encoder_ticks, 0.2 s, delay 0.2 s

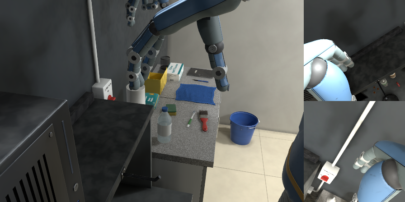R joints 156 -3 2 74 -1 -44 6, 804 -212 674, 0 2 -100, 100 -2 0, 150, tips 26 -14 197, 42 161 200, 11 164 200, -18 65 107. L joints 158 58 60 105 104 82 -138, 580 382 703, 0 0 -100, -100 0 0, 154, tips 26 17 196, 37 -167 198, 7 -168 200, -22 -169 194. Torso joints 465. Camera 499 954 970, 22 -84 -49, -97 -25 0
3819,2016,2073,2890,2041,1544,2113,150,26,-14,197,42,161,200,11,164,200,-18,65,107,3841,2709,2727,3244,3231,2985,476,154,26,17,196,37,-167,198,7,-168,200,-22,-169,194,465

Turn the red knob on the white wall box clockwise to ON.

3816,2015,2044,2930,2106,1574,2242,126,26,-2,198,42,147,200,11,151,200,-18,65,107,3841,2709,2727,3244,3231,2985,476,154,26,17,196,37,-167,198,7,-168,200,-22,-169,194,465
